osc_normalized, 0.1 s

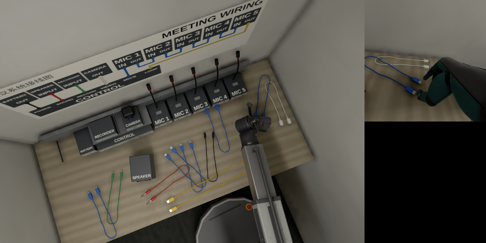R 695 -317 96, 29 -17 -94, -54 -84 -2, 14, tips 15 25 122, 15 70 123, 6 36 87, -8 32 78, -18 32 70. Base. Camera 626 146 1404, 17 -7 -98, -42 -91 0

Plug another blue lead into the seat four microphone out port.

[-0.026, -0.054, -0.072, 0.015, -0.002, -0.023, 0.72, 0.000, 0.000, 0.000, 0.000, 0.000, 0.000, 0.000, 0.000, 0.000, 0.000, 0.000, 0.000, 0.000, 0.000, 0.000, 0.000, 0.000, 0.000]
